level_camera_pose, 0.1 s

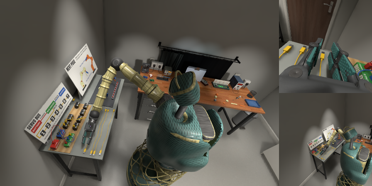R -266 1074 474, -8 27 -96, -100 0 8, 27. Base. Camera 1140, 10 70 71, 99 -15 0
R434768369492527404400500508027 B500500500

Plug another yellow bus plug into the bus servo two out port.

R434775367492526404400501509027
